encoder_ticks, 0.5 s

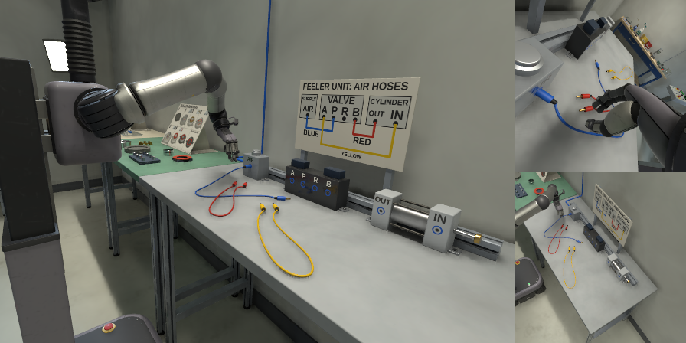R joints 116 10 54 82 105 99 -20, 507 -67 97, 7 -1 -100, -16 -99 0, 21, tips 12 23 105, 20 57 106, 6 56 105, -8 34 56. Torso joints 755. Base. Camera -87 -915 319, 63 73 -26, 77 -64 5
3369,2161,2666,2986,3244,3178,1819,21,12,23,105,20,57,106,6,56,105,-8,34,56,755,0,0,2048

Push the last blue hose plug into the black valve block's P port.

3370,2163,2666,2988,3243,3178,1819,21,12,23,105,20,57,106,6,57,105,-8,34,55,755,-19,-59,2101
